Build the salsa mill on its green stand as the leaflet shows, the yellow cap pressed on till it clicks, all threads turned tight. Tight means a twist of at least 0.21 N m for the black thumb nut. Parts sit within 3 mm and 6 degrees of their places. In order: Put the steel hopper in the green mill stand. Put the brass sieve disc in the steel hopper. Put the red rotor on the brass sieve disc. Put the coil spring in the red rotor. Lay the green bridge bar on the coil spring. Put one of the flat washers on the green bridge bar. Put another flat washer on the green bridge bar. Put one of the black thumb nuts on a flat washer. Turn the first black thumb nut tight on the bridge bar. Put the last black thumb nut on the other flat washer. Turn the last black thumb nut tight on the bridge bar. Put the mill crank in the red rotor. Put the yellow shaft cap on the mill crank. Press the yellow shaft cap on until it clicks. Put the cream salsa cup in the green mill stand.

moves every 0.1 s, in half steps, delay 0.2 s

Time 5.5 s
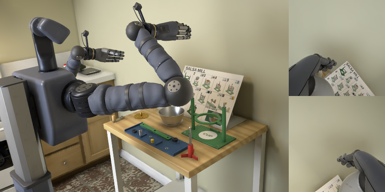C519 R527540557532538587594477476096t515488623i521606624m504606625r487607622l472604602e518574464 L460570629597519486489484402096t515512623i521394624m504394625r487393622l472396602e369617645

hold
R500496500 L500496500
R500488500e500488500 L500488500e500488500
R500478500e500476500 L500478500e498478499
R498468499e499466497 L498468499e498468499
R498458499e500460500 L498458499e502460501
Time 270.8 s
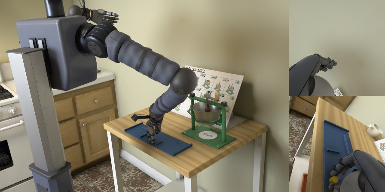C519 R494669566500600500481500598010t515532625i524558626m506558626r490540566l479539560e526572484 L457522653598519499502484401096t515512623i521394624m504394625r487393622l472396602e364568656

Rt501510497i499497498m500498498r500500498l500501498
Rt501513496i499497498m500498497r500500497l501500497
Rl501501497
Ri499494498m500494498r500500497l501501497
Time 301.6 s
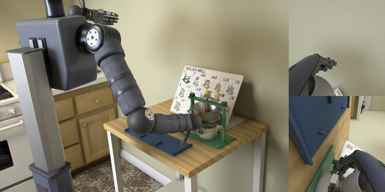C519 R550661562562562548439500579021t515526624i524562625m506562625r490542556l478541551e487599469 L457522653598519499502484401096t515512623i521394624m504394625r487393622l472396602e364568656

Rt500497500i500504500m500504500
Rt500493500i500509500m500509500r500499502l501500502
R500500500t500491500i500512500m500512500r500499504l500500503
Rt500494500l500499503
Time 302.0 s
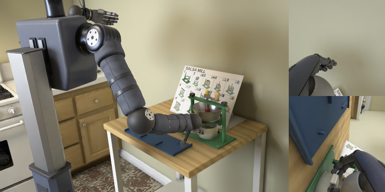C519 R550661562562562548439500579029t515523625i524567625m506567625r490541557l478541552e487599469 L457522653598519499502484401096t515512623i521394624m504394625r487393622l472396602e364568656

Rr500499506l501497503
Rl501498503
Rr500500504l501499503
Rr500500502
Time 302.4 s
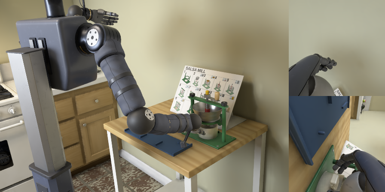C519 R550661562562562548439500579045t515517625i524576625m506576625r490540563l479538556e487599469 L457522653598519499502484401096t515512623i521394624m504394625r487393622l472396602e364568656

R493494493r500500502
R478482482l500500501
R464464471
R452446463l500501501e474458439
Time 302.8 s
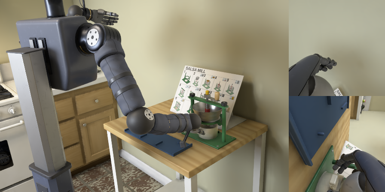C519 R547658560562562548439500579045t515517625i524576625m506577625r490540566l479538558e486597466 L457522653598519499502484401096t515512623i521394624m504394625r487393622l472396602e364568656

R450436462
R456438468
R465448474
R475462480
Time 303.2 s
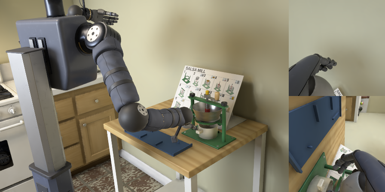C519 R538646553562562548439500579045t515517625i524576625m506577625r490540566l478539559e481587453 L457522653598519499502484401096t515512623i521394624m504394625r487393622l472396602e364568656

R482474487
R491484492
R495492497
hold
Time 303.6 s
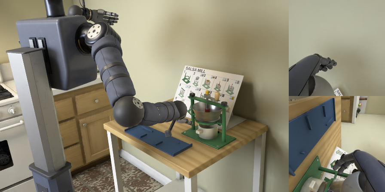C519 R534640549562562548439500579045t515517625i524576625m506577625r490540566l479539559e479581447 L457522653598519499502484401096t515512623i521394624m504394625r487393622l472396602e364568656

hold
R500500500
hold
hold
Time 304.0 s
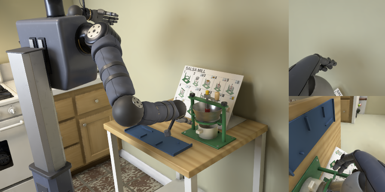C519 R534640550562562548439500579045t515517625i524576625m506577625r490540566l479539559e479581447 L457522653598519499502484401096t515512623i521394624m504394625r487393622l472396602e364568656

hold
hold
hold
hold
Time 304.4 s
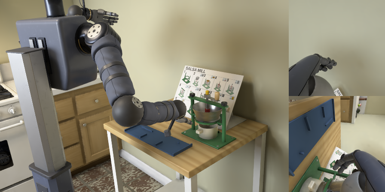C519 R534640549562562548439500579045t515517625i524576625m506577625r490540566l479539559e479581447 L457522653598519499502484401096t515512623i521394624m504394625r487393622l472396602e364568656

done
